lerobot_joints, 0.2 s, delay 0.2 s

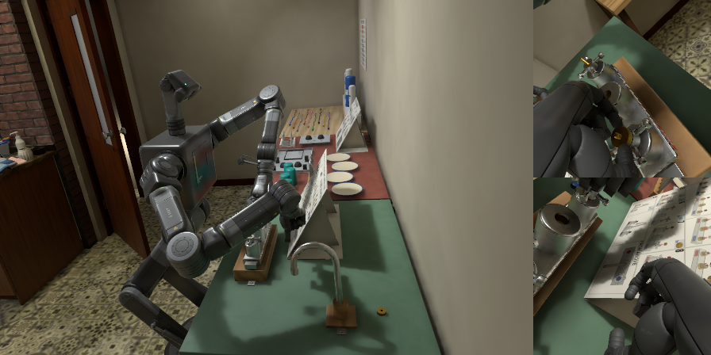R joints 53 51 -43 103 98 -84 -49, 420 -202 125, 0 0 -100, -2 100 0, 23, tips 16 21 107, 16 73 108, 6 44 74, -10 40 66, -21 39 60. L joints 117 21 -122 123 -73 23 170, 291 -40 134, 0 0 -100, 11 99 0, 11, tips 17 -28 106, 18 -63 107, 7 -44 73, -10 -41 65, -22 -39 59. Torso joints 296. Base. Camera 610 -1231 747, -21 91 -36, 98 19 -11
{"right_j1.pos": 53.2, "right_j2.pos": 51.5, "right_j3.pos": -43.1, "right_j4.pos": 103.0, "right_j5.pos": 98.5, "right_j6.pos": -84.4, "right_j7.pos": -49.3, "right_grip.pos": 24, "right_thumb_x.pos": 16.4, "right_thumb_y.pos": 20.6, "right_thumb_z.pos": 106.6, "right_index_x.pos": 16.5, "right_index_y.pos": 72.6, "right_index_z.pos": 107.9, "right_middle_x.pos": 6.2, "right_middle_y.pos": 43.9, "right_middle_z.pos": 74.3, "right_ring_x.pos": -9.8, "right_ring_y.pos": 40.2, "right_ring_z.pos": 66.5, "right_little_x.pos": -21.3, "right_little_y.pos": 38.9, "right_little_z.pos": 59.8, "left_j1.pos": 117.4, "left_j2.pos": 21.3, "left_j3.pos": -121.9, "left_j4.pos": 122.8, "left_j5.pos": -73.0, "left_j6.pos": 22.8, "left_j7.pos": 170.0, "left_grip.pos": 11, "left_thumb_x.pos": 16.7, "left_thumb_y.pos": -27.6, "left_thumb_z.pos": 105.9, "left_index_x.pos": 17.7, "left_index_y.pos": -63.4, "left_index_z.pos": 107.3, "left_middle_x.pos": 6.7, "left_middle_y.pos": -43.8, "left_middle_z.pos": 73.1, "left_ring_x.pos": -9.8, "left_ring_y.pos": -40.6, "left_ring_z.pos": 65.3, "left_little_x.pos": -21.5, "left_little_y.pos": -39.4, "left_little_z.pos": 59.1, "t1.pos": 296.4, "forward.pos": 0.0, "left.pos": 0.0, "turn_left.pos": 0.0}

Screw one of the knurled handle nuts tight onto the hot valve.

{"right_j1.pos": 53.1, "right_j2.pos": 51.4, "right_j3.pos": -43.2, "right_j4.pos": 102.9, "right_j5.pos": 98.3, "right_j6.pos": -84.3, "right_j7.pos": -49.3, "right_grip.pos": 24, "right_thumb_x.pos": 16.4, "right_thumb_y.pos": 20.0, "right_thumb_z.pos": 106.7, "right_index_x.pos": 16.8, "right_index_y.pos": 72.5, "right_index_z.pos": 107.4, "right_middle_x.pos": 6.7, "right_middle_y.pos": 43.8, "right_middle_z.pos": 74.0, "right_ring_x.pos": -9.8, "right_ring_y.pos": 40.2, "right_ring_z.pos": 66.7, "right_little_x.pos": -21.1, "right_little_y.pos": 38.8, "right_little_z.pos": 60.0, "left_j1.pos": 126.9, "left_j2.pos": 15.2, "left_j3.pos": -132.3, "left_j4.pos": 124.4, "left_j5.pos": -65.6, "left_j6.pos": 10.3, "left_j7.pos": 169.7, "left_grip.pos": 0, "left_thumb_x.pos": 18.7, "left_thumb_y.pos": -38.2, "left_thumb_z.pos": 101.9, "left_index_x.pos": 19.8, "left_index_y.pos": -52.8, "left_index_z.pos": 102.3, "left_middle_x.pos": 6.7, "left_middle_y.pos": -43.8, "left_middle_z.pos": 68.5, "left_ring_x.pos": -9.7, "left_ring_y.pos": -40.6, "left_ring_z.pos": 60.7, "left_little_x.pos": -20.4, "left_little_y.pos": -40.4, "left_little_z.pos": 54.8, "t1.pos": 297.5, "forward.pos": 0.0, "left.pos": 0.0, "turn_left.pos": 0.0}
